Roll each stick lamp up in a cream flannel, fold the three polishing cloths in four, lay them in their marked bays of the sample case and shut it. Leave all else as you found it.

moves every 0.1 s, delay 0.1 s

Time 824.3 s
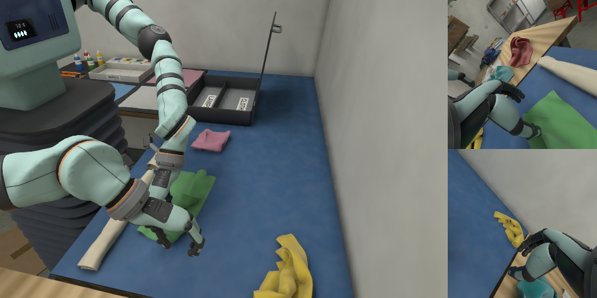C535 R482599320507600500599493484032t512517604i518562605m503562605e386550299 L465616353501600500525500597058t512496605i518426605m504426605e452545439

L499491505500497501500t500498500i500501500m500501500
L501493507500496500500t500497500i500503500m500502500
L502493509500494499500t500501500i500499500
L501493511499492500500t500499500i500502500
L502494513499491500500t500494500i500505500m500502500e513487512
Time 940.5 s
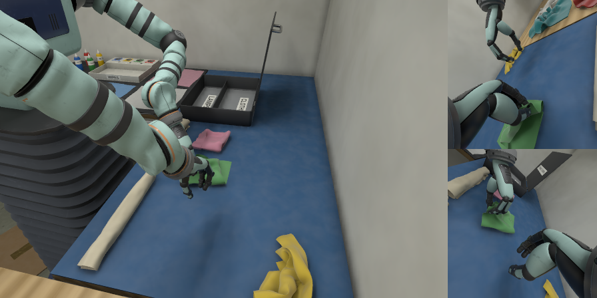C535 R484607362500600500562500579026t513520605i518559606m503558605e431507319 L472617399501600499429502571000t513464602i518453604m503452604e455557488

L516490508502505501500
L516492509502506502500
L516493510502506502500
L516494510503507502500
L516494510503507502500
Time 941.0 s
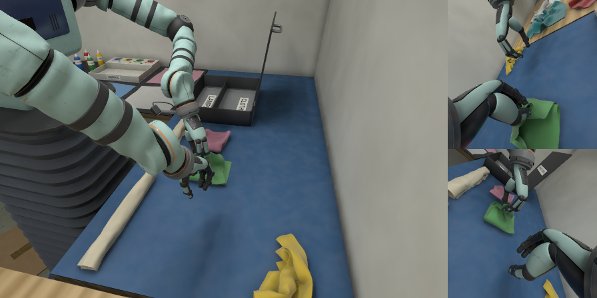C535 R484607362500600500562500579026t513520605i518559606m503558605e431507319 L482613404498600502437497578000t513464602i518453604m503453604e461547492

L514495509502506502500
L511496507502505502500
L506496504
hold
hold
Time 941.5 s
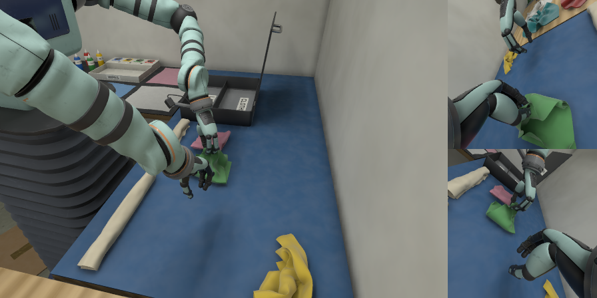C535 R484607362500600500562500579026t513520605i518559606m503558605e431507319 L488611407496600506445493583000t513464602i518453604m503453604e465539492

L499499500
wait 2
L498501501
L497503503
L496505504501500500500
L495507505
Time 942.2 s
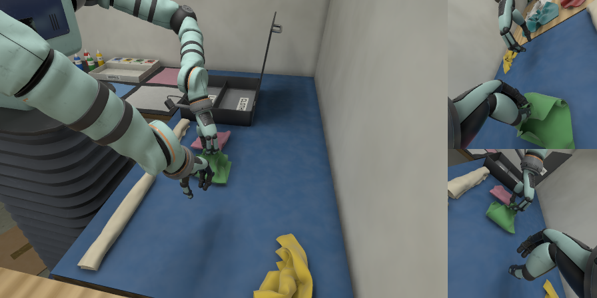C535 R484607362500600500562500579026t513520605i518559606m503558605e431507319 L487613408496600506445493583000t513464602i518453604m503453604e464540493

L494508505502500501500
L494508506
L495508506501500501500
L494507505501499501500
L493508505502498501500
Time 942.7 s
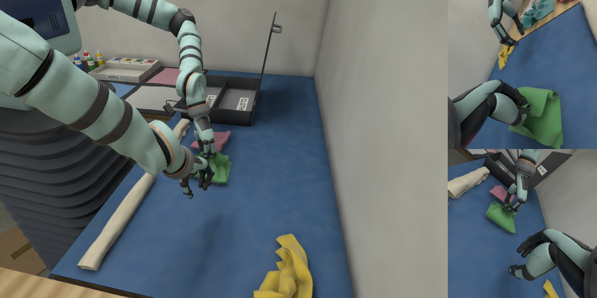C535 R484607362500600500562500579026t513520605i518559606m503558605e431507319 L485618411494599509445489582000t513464602i518453604m503453604e463542494

L493508506
L494506506501499500500
L495505505501498500500
L496503503
hold
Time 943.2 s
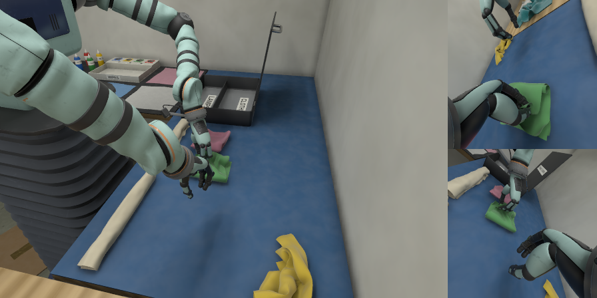C535 R484607362500600500562500579026t513520605i518559606m503558605e431507319 L482622414493599511442487580000t513464602i518453604m503453604e461545495

L499499500
hold
hold
L498499502501501501500
L496500505501502501500
L495501508502503501500
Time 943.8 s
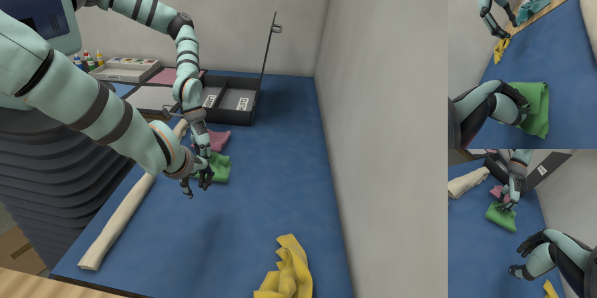C535 R484607362500600500562500579026t513520605i518559606m503558605e431507319 L481623414492599512443486581000t513464602i518453604m503453604e461545495

L495501509503504502500
L494501509502504502500
L494501509502504502500
L494501509502504502500
L495501507502503501500
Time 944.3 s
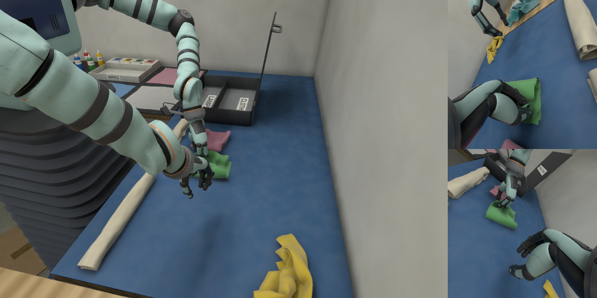C535 R484607362500600500562500579026t513520605i518559606m503558605e431507319 L478624419490598516450481584000t513464602i518453604m503453604e461543497

L497500504
L499499502501500501500
L499499501
L499499500500500500500
hold
L499498500
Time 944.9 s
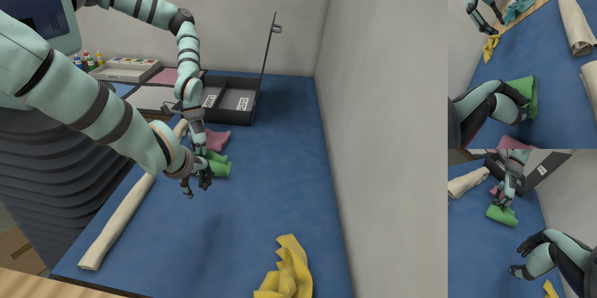C535 R484607362500600500562500579026t513520605i518559606m503558605e431507319 L478625421489598518451479585000t513464602i518453604m503453604e462543498

L499495498499500499500
L498492496
L498491494498500499500
L498491492497501498500
L498494492
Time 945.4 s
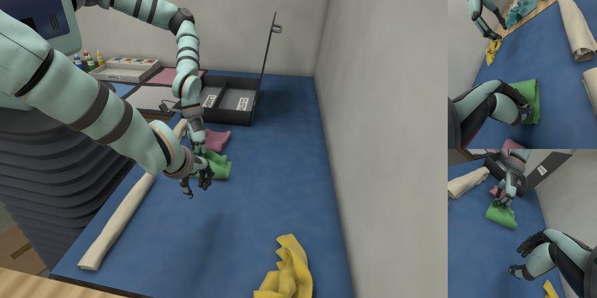C535 R484607362500600500562500579026t513520605i518559606m503558605e431507319 L477622419491598516451482585000t513464602i518453604m503453604e462542498

L497497491499501499500e502499493
L497499491498502499500
L498499491498502499500
L497498491499502499500
L497498491499503499500
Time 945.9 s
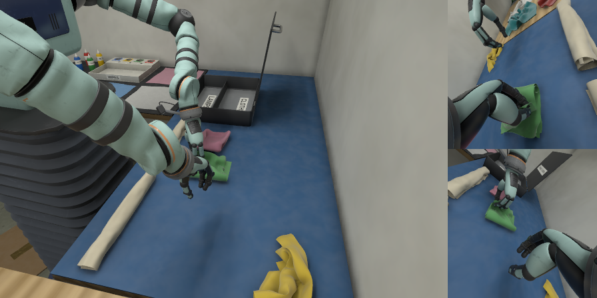C535 R484607362500600500562500579026t513520605i518559606m503558605e431507319 L477621413493599513453485587000t513464602i518453604m503453604e462543495

L498499492499503500500
L498499494499502500500
L498498497
hold
L499499500
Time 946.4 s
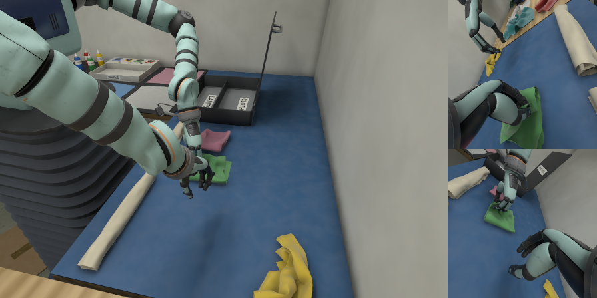C535 R484607362500600500562500579026t513520605i518559606m503558605e431507319 L476621410494599512457486589000t513464602i518453604m503453604e463543492

hold
hold
L500501503501501500500
L500503505503502501500
L501504507504502501500
L501505508504502501500
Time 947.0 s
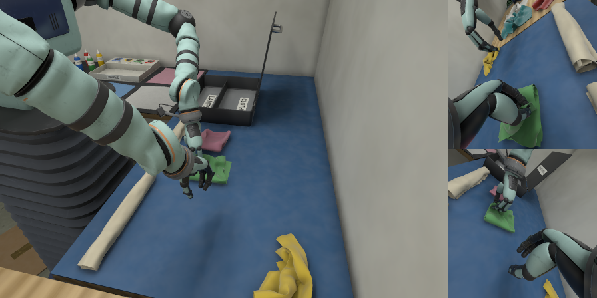C535 R484607362500600500562500579026t513520605i518559606m503558605e431507319 L476623411493599515458484589000t513464602i518453604m503453604e463543492

L501504507503502502500
L501502506i499506498
L500501506501501500500t500497499i499504499m501501500
L498499506t500504501i500498500m500497500
L498498505t500510502i500494501m500494501
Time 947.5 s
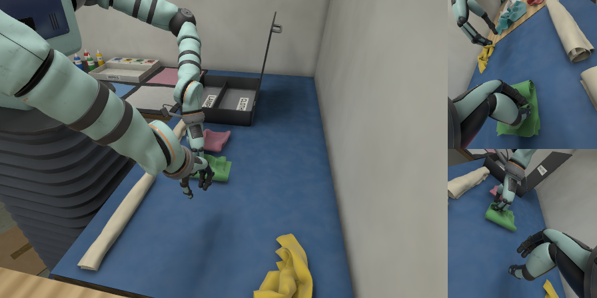C535 R484607362500600500562500579026t513520605i518559606m503558605e431507319 L477625415492598519461479590000t513464602i518453604m503453604e463542492

L498498504t500510502m500495501
L497498503t500513502i500491501m500492501
L497498503t500505501i500497501m500497501
L497498504t500508500i500493500m500493500
L497497505t500506500i500494500m500494500
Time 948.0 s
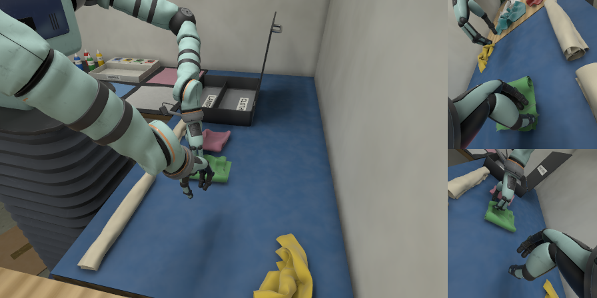C535 R484607362500600500562500579026t513520605i518559606m503558605e431507319 L476625417492598519461479590020t513477605i518445606m503444605e463541494

L498494505499500499500
L497491505497500499500
L497488506496500499500
L497485506495500498500
L496483508496500498500
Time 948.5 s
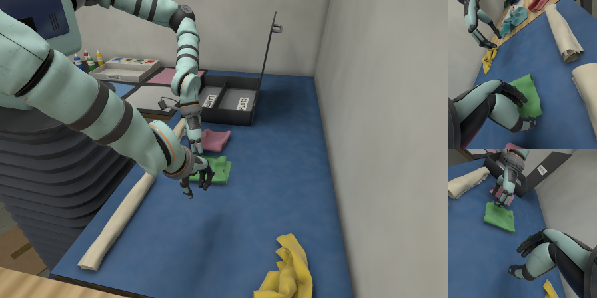C535 R484607362500600500562500579026t513520605i518559606m503558605e431507319 L475620420494599515461484591031t513483605i518439606m503439605e462540499

L496481510497500498500
L496478511497500499500
L496478512497500499500
L497480511497500499500
L497484508
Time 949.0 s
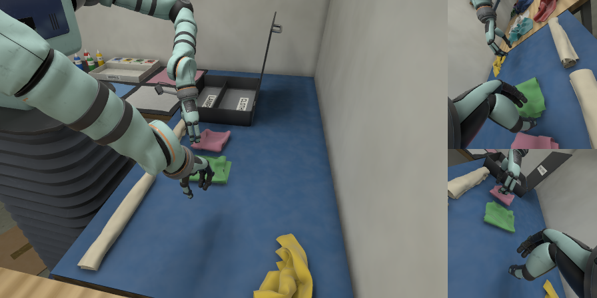C535 R484607362500600500562500579026t513520605i518559606m503558605e431507319 L474610425497600508460491591032t513483605i518439606m503439605e460535509

L498491504499500500500
L499496501
hold
hold
hold
hold
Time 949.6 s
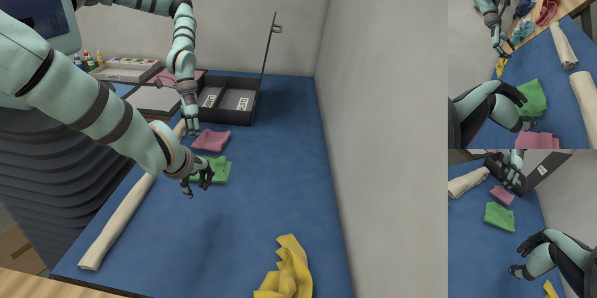C535 R484607362500600500562500579026t513520605i518559606m503558605e431507319 L474607427497600507460493591032t513483605i518439606m503439605e459532513

Re500501499 Le503498499
R499498500 L499498500
Re501500499 Le503502501
Re501500499 L499497500e503504502
R498498500e501501499 Le503506502
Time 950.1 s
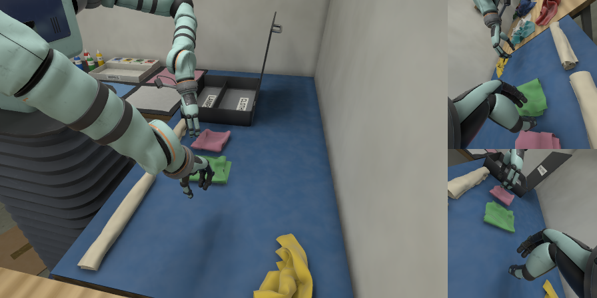C535 R484607362500600500562500579026t513520605i518559606m503558605e431507319 L473607427497600507460493591032t513483605i518439606m503439605e460532513

R499496500e501499499 Le503504502
Re501501499 Le504505502
Re501501499 Le505506502
Re501501499 Le505506502
Re501500499 Le505506502
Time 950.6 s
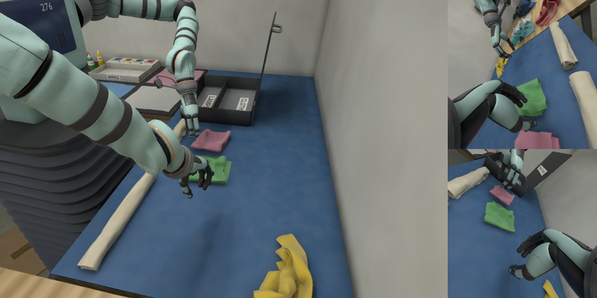C535 R484607362501600500562500579026t513520605i518559606m503558605e431507318 L473607427497600506460493591032t513483605i518439606m503439605e462535515

Re501500500 L499497500e505507502
Re500501500 Le505507502
Re500501500 Le505507502
R499497500e500501500 Le505507501
Re500502500 Le505507501
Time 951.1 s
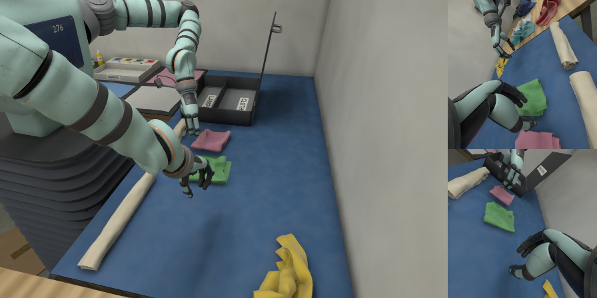C535 R484607362501600500562500579026t513520605i518559606m503558605e431508317 L474606427498600507460493591032t513483605i518439606m503439605e464539516

Re500502501 Le505507501
Re500502502 Le505507501
Re499503502 Le505508501
Re499503502 Le505508501
Re499503502 Le505508501
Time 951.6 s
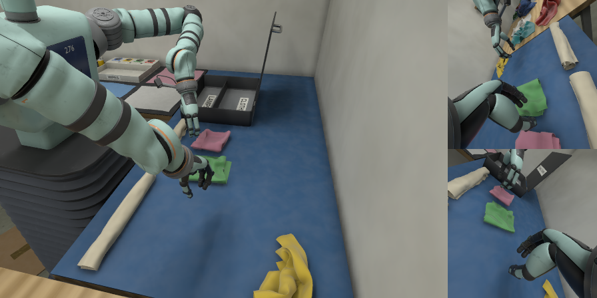C535 R484607362501600500562500579026t513520605i518559606m503558605e430508317 L473606427498600506460493591032t513483605i518439606m503439605e466543517

R499499500e498503502 Le505508500
Re498504502 Le505509500
Re497504503 L499500500e505509500
Re497504503 Le505509500
Re497505503 Le504509500
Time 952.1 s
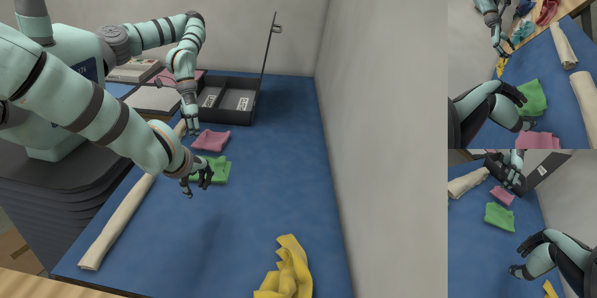C535 R484607362501600500562500579026t513520605i518559606m503558605e427510317 L474607427497600507460493591032t513483605i518439606m503439605e469547518

R499499500e498505502 Le503507500
Re499506499
L498500499
R499500500e501506499 Le503505499
hold
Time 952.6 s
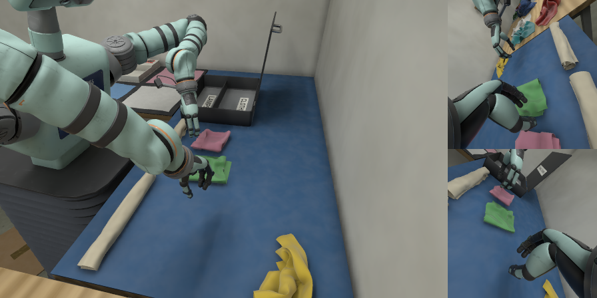C535 R484606362501600500562500579026t513520605i518559606m503558605e425511318 L473606427498600506460493591032t513483605i518439606m503439605e470550519

hold
hold
hold
hold
hold
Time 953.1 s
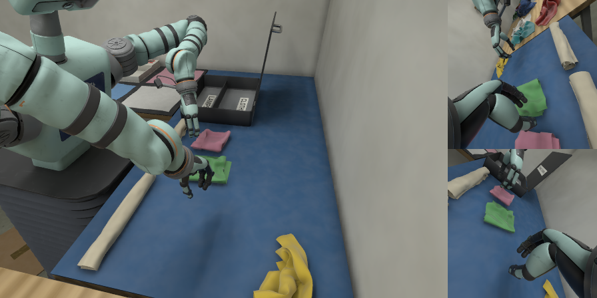C535 R484607362500600500562500579026t513520605i518559606m503558605e425512317 L473607427497600507460493591032t513483605i518439606m503439605e470551519

R504499492501503499500
R509499483502506498500m500501500
R512499476502507498500e496511485 L499499500
R513499472502508498500e496513484
R515499470502509497500
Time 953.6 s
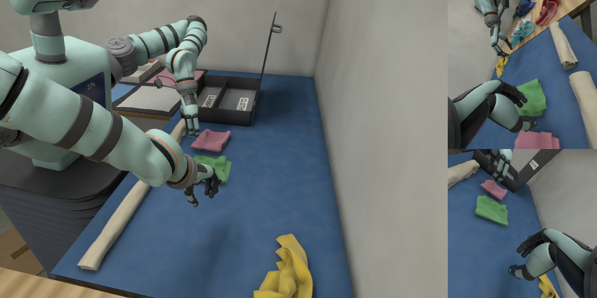C535 R489607354503600502568496573027t513520605i518559606m503559605e423515313 L473607427497600507460493591032t513483605i518439606m503439605e470551519

R517499468502510496500t500499500i500501500
R519499465502511496500
R520498463502511496500
R519498463502511496500
R519499463502512496500m500501500
